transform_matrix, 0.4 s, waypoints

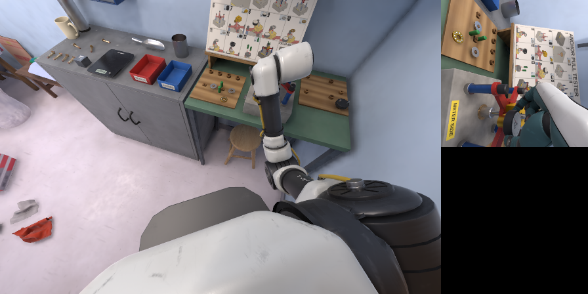R 484 -376 1005, 15 -62 -77, 98 20 3, 23, tips 10 21 124, 14 71 125, 6 45 62, -10 43 56, -22 41 51. Base. Camera 84 -22 1385, 44 -16 -88, -30 -95 2
matrix: -0.130 0.980 0.151 0.484 0.762 0.196 -0.617 -0.376 -0.635 0.035 -0.772 1.005; gripper: 0.023; thumb: 0.010 0.021 0.124; index: 0.014 0.071 0.125; middle: 0.006 0.045 0.062; ring: -0.010 0.043 0.056; little: -0.022 0.041 0.051
base: 0.000 0.000 0.000

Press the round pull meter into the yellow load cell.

matrix: -0.149 0.980 0.131 0.486 0.766 0.199 -0.611 -0.377 -0.625 0.009 -0.780 1.009; gripper: 0.008; thumb: 0.018 0.058 0.111; index: 0.021 0.035 0.110; middle: 0.006 0.045 0.063; little: -0.021 0.041 0.051
